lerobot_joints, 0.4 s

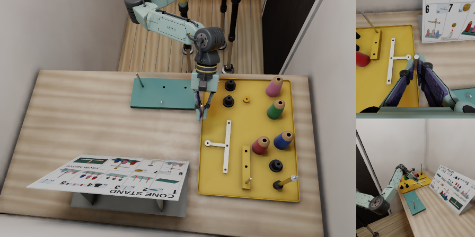R joints 66 93 -73 109 62 -83 -122, 834 -145 133, 65 -20 -74, -29 -96 0, 6. Torso joints 618. Base. Camera 1154 -177 938, -37 -6 -93, 12 99 -11
{"j1.pos": 65.9, "j2.pos": 93.2, "j3.pos": -73.0, "j4.pos": 108.6, "j5.pos": 62.0, "j6.pos": -83.0, "j7.pos": -121.5, "grip.pos": 5, "t1.pos": 617.9, "forward.pos": 0.0, "left.pos": 0.0, "turn_left.pos": 0.0}

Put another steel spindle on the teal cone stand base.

{"j1.pos": 78.9, "j2.pos": 91.6, "j3.pos": -72.0, "j4.pos": 120.6, "j5.pos": 62.0, "j6.pos": -86.7, "j7.pos": -116.1, "grip.pos": 0, "t1.pos": 617.7, "forward.pos": 0.0, "left.pos": 0.0, "turn_left.pos": 0.0}
